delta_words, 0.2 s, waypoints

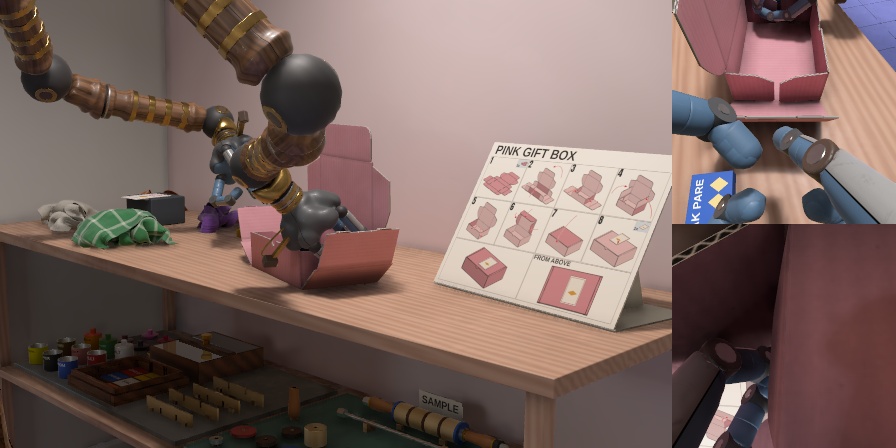R 41 333 1703, 66 68 31, 9 -48 87, 2, tips 0 -9 176, 10 4 175, 0 13 177, -11 0 176. L -178 237 2022, 39 52 -76, -47 -60 -65, 15, tips 0 0 179, 34 0 132, 0 -34 132, -34 0 132. Base. Camera 373, 0 15 99, 100 0 0

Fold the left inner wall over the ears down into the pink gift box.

R left 1 down 8 near 1 tipright 1 close 2t500516489i476495484m499470480r526501482 L right 2 down 19 near 4 tipaway 0t500500500i500500500m500500500r500500500 B500500500
